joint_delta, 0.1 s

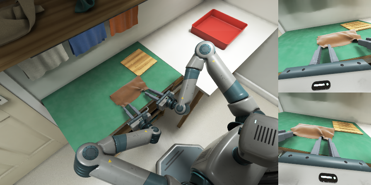R joints 109 17 -123 140 20 -100 129, 603 -47 26, 94 10 -33, 9 -100 -3, 29. L joints 107 32 -124 144 11 -94 121, 608 130 24, 94 -10 -33, -9 -100 3, 29. Torso joints 457. Base. Camera 245 365 903, 39 -35 -85, -67 -74 0

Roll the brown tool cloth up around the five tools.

R545532520489570595439508 L555525512485587594446507 B500500500
